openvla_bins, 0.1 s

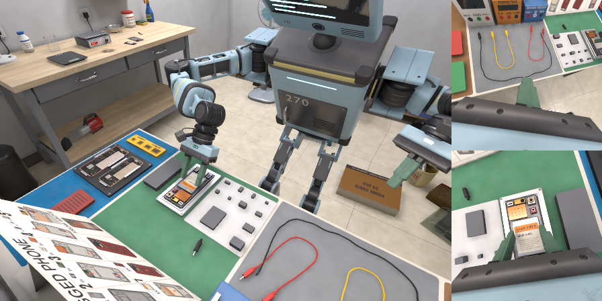R -109 86 772, -30 93 22, -82 -37 44, 50. L 378 72 554, -55 80 24, -50 -55 67, 0. Base. Camera 1452, 0 -77 -64

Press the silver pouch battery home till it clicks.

128 128 128 128 128 128 89 128 128 128 128 128 128 0 128 128 128
